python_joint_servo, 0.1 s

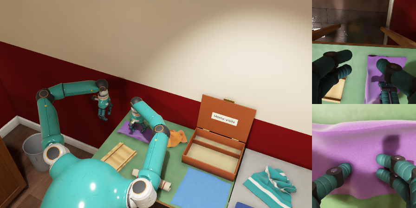R joints 130 23 -89 55 103 -84 -31, 599 64 21, 0 0 -100, 0 100 0, 33, tips 0 -26 146, 12 24 146, -12 25 147. L joints 148 78 -102 101 -66 87 49, 524 236 146, 1 0 -100, 100 0 1, 34, tips 0 26 146, 12 -24 147, -12 -25 147. Torso joints 297. Base. Camera -461 -559 1336, 68 32 -66, 43 -90 0
right.servo_j([2.277, 0.406, -1.549, 0.963, 1.803, -1.467, -0.542])
right.gripper.move(0.033)
right.move_thumb(0.000, -0.026, 0.146)
right.move_index(0.012, 0.024, 0.146)
right.move_middle(-0.012, 0.025, 0.147)
left.servo_j([2.585, 1.370, -1.779, 1.762, -1.158, 1.522, 0.860])
left.gripper.move(0.034)
left.move_thumb(0.000, 0.026, 0.146)
left.move_index(0.012, -0.024, 0.147)
left.move_middle(-0.012, -0.025, 0.147)
torso.move(0.297)
base.move(0.000, 0.000, 0.000)

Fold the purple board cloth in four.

right.servo_j([2.272, 0.405, -1.550, 0.963, 1.800, -1.463, -0.541])
right.gripper.move(0.034)
right.move_thumb(0.000, -0.026, 0.145)
right.move_index(0.012, 0.025, 0.146)
left.move_thumb(0.000, 0.026, 0.145)
left.move_index(0.012, -0.025, 0.147)
left.move_middle(-0.012, -0.026, 0.147)
